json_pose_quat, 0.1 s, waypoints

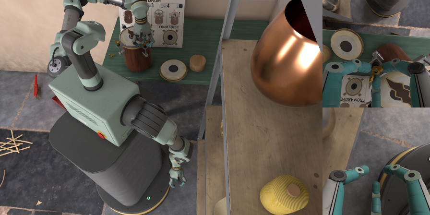R 88 -314 333, -34 -25 -91, -28 95 -15, 36, tips 0 -26 146, 22 13 147, -22 13 147. L 479 150 991, 0 0 -100, -89 46 0, 22, tips 0 19 133, 17 -10 132, -16 -9 133. Base. Camera -223 -482 1839, 42 33 -85, 56 -83 -4
{"right": {"position": [0.088, -0.314, 0.333], "rotation": [0.187, 0.125, -0.969, 0.103], "gripper": 0.036, "thumb": [0.000, -0.026, 0.146], "index": [0.022, 0.013, 0.147], "middle": [-0.022, 0.013, 0.147]}, "left": {"position": [0.479, 0.150, 0.991], "rotation": [0.002, 0.520, -0.854, 0.000], "gripper": 0.022, "thumb": [0.000, 0.019, 0.133], "index": [0.017, -0.010, 0.132], "middle": [-0.016, -0.009, 0.133]}, "base": [0.000, 0.000, 0.000]}

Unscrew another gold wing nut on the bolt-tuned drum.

{"right": {"gripper": 0.035, "thumb": [0.000, -0.026, 0.147], "index": [0.023, 0.013, 0.147]}, "left": {"position": [0.479, 0.150, 0.990], "rotation": [0.002, 0.686, -0.728, 0.001], "gripper": 0.015, "thumb": [0.000, 0.018, 0.133], "index": [0.013, -0.008, 0.132], "middle": [-0.012, -0.006, 0.133]}}
